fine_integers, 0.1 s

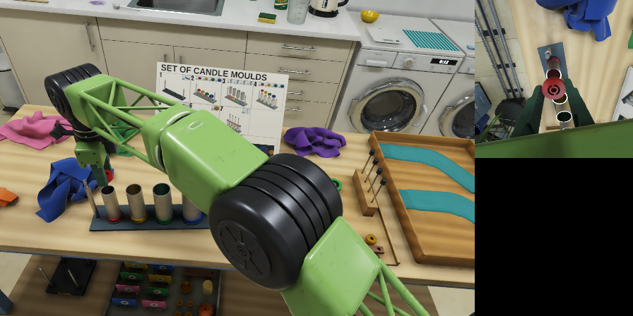R 1079 343 168, 0 0 -100, 91 -40 0, 37. Base. Camera 475 374 760, 60 -41 -68, -50 -86 8
107915,34320,16769,26294,17133,-52,3685,0,0,0

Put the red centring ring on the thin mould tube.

108155,34596,14462,26310,17123,24,2623,-3,-6,-1
